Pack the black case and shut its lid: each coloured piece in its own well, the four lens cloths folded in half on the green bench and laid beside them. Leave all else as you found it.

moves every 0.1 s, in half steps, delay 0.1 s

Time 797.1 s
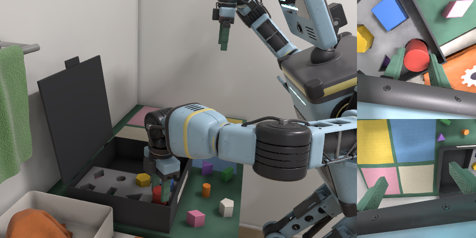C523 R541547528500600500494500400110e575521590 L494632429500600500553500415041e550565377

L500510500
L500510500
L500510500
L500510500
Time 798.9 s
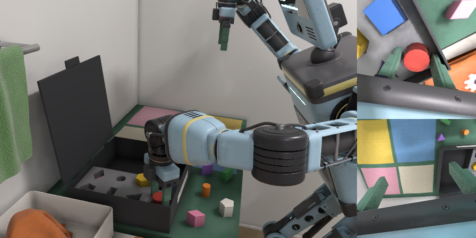C523 R541547528500600500494500400110e575521590 L494637429500600499553499415048e549567378

hold
hold
L500486500
L500472500
L500456500
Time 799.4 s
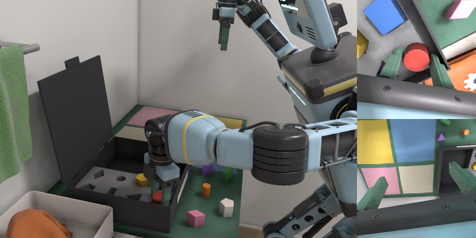C523 R541547528500600500494500400110e575521590 L494635429500600499553499415048e549566378

L502448504502500500508
L512452521502502500500
L523466538
L530484554500504500500e491482519
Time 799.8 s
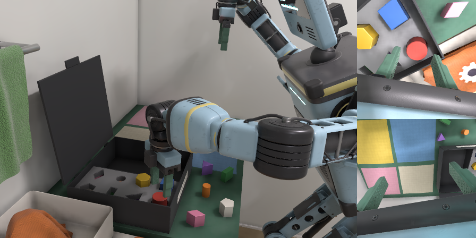C523 R541547528500600500494501400110e575521590 L496625432500600500552500415056e550562378

L533496558500504500500
L535502560500504500500
L537504559500504500500
L537502559500504500500
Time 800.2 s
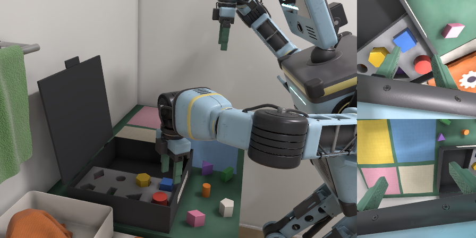C523 R541547528500600500494501400110e575521590 L503624444499600499550500413056e547560383

L535502560500504500500
L535502560502504500500
L535504560502504500500e487494533
L535504558e487488537
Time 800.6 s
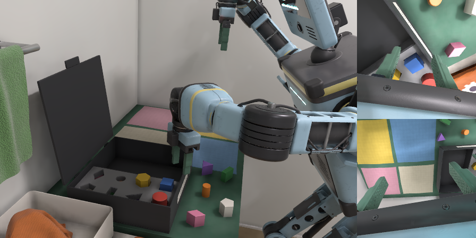C523 R541547528500600500494501400110e575521590 L510624457499600500548500412056e544560390

L535502560500504500500e485496541
L535502560e485500543
L537502559502504500500e487496543
L535500560502504500500e488498547
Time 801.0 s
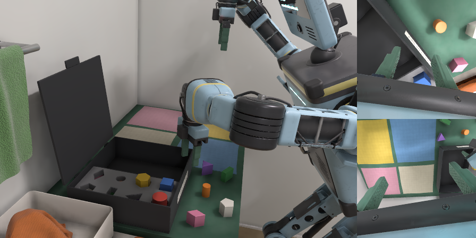C523 R541547528500600500494500400110e575521590 L518625470499600500545500411056e541559398

L535502558500504498500e488502549
L535502558500504500500e490500549
L535504558500504500500e492498549
L535506560502504500500
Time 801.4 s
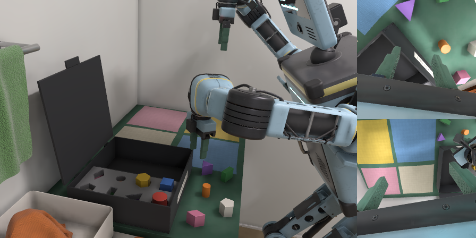C523 R541547528500600500494501400110e575521590 L525625482499600500542500409056e538558409

L535512558502504500500
L528530546
L521546535500502500500
L512560519500502500500
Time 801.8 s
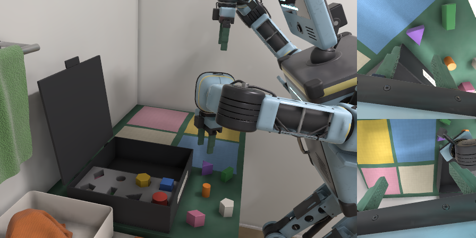C523 R541547528500600500494500400110e575521590 L531630493500600500541500409056e537562419

L504564506
L500562498e498526504
L500554498
L500540500
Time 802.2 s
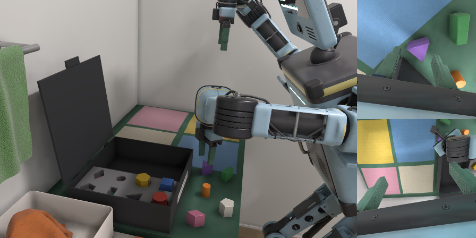C523 R541547528500600501494501400110e575521590 L532643495500600500540500408056e536568421

L502530500
L500514500
hold
L500500500
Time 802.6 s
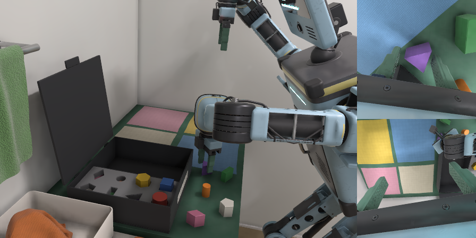C523 R541547528500600500494500400110e575521590 L532648495500600500540500408056e536571421

hold
L500500500500500500468
hold
hold
hold
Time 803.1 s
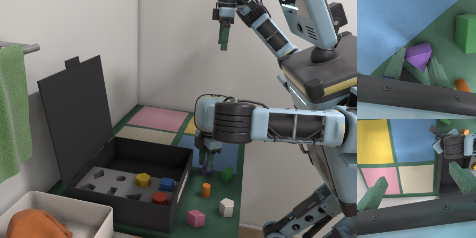C523 R541547528500600500494500400110e575521590 L532648495500600500540500408037e536571421

hold
hold
L500488500
L500472500
L500456500
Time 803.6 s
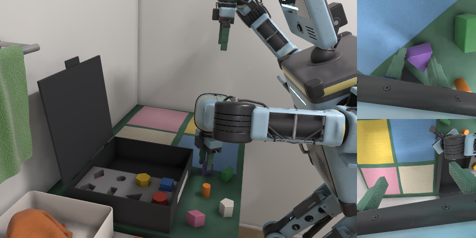C523 R541547528500600500494500400110e575521590 L532646495499600500540501408037e536570421

L500444500
L500436500
L498434500e504460494
L498434500e505458492
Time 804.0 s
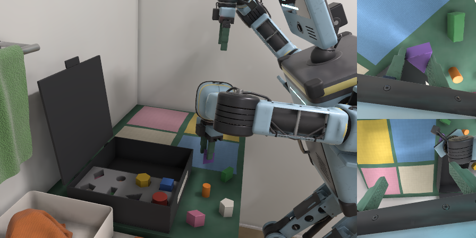C523 R541547528500600500494500400110e575521590 L532633495499600500540501408037e537563419

L496434496
L489440489500502500500
L482450479500506498500
L472460472500514500500
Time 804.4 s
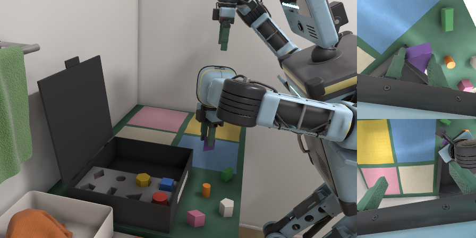C523 R541548528500600500494500400110e575521590 L530620492500600501538501407037e538556416

L467478466500524500500
L461492459500528500500
L456500455500528500500
L454506451498526500500
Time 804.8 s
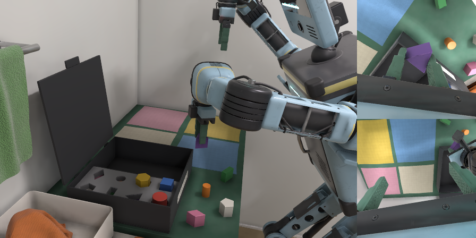C523 R541547528500600500494500400110e575521590 L522617484500600501520501402037e539557409

L454506451498526500500
L454506451500528500500
L454506451500528500500e506504469
L454506449500526500500
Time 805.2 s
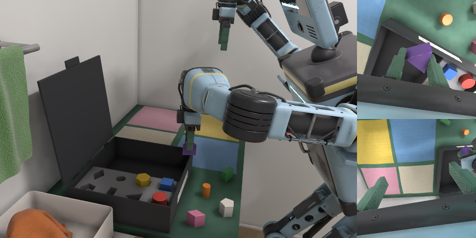C523 R541547528500600500494500400110e575521590 L513618473500600501499501400037e540559401

L456504451500526500500
L456504453500528500500
L454506451498528500500
L454506451498526500500
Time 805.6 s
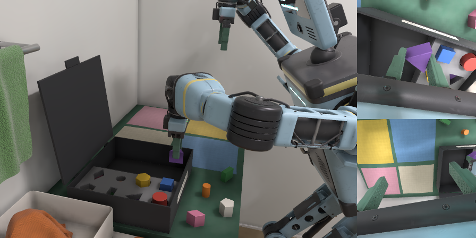C523 R541547528500600500494500400110e575521590 L503619463500600501479501402037e541561396

L454506451500526500500
L456506451500528500500
L454506451500528502500e505502486
L454506451500528500500
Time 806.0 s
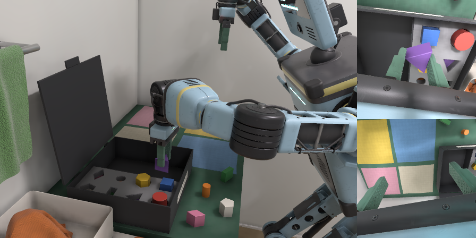C523 R541547528500600500494500400110e575521590 L493621452500600501460501408037e542563393

L454504451500526500500
L456504451500526500500
L456506451500528500500
L458506455498526500500
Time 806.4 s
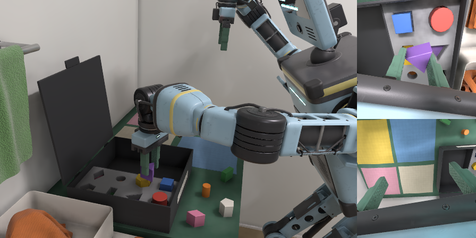C523 R541547528500600500494500400110e575521590 L484622441501600501443501418037e542565391

L465504463498522500500
L474502472500516502500
L480502479500512502500
L489502489
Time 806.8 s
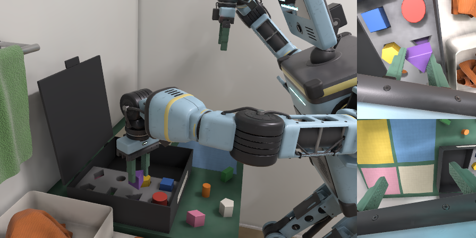C523 R541547528500600500494500400110e575521590 L478622435500600501432500426037e542566392

hold
hold
hold
hold
L500502500
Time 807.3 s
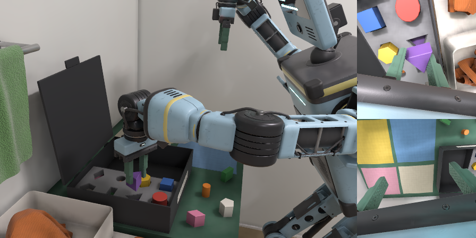C523 R541547528500600500494500400110e575521590 L477622434500600500432500427037e542566392

L500504500
L500508500
L500510500
L500510500500502498500
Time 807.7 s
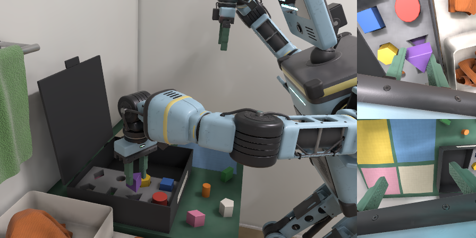C523 R541547528500600500494500400110e575521590 L477624434500600500432500427037e542567392

L500510500
L500510502
L500510502
L500512500
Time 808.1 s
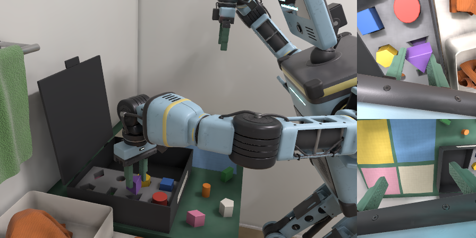C523 R541547528500600500494500400110e575521590 L477626434501600500431501427037e542568393

L500512500
L500512500e502496500
L500510500e498498502
L500510502
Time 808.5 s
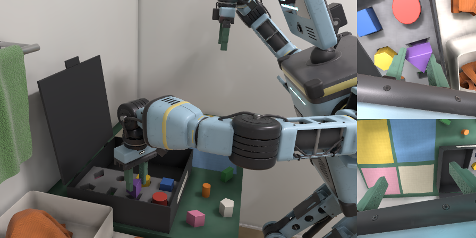C523 R541547528500600500494500400110e575521590 L477628434500600500431501427037e541568393

L500512500
L500510500
L500510500
L500512500
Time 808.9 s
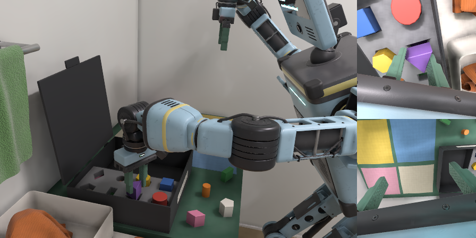C523 R541547528500600500494500400110e575521590 L477631434501600500431501427037e541570393

L500510500
L500510500
L500510500
L500512500
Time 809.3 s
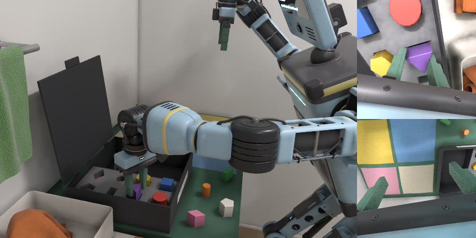C523 R541547528500600500494500400110e575521590 L477633434501600500431501427037e541571393

L500512500
L500512500
L500512500
L500510500
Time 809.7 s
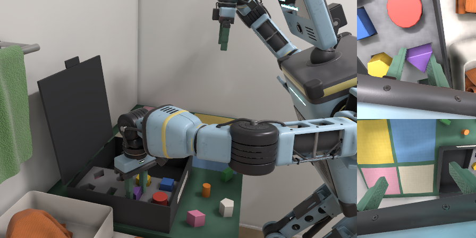C523 R541547528500600500494500400110e575521590 L477636434501600500431501427037e541572393

L500508500
L500500500
hold
hold
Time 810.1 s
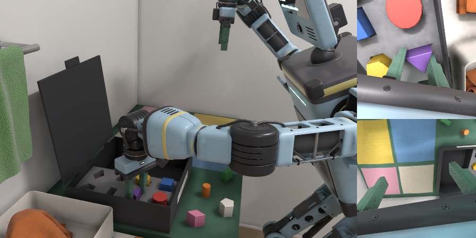C523 R541547528500600500494500400110e575521590 L477636434501600500431501427037e541573393

hold
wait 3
E500510
E500534
E500562
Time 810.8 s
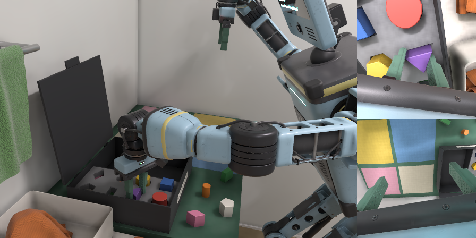C523 R541547528500600500494500400110e575521590 L477636434501600500431501427037e541573393

E500580
E500576
E500552
hold
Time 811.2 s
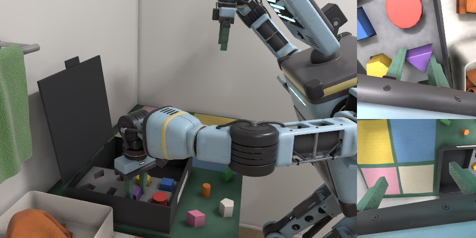C523 R541547528500600500494500400110e575521590 L477636434501600500431501427037e541573393

hold
hold
hold
hold
hold
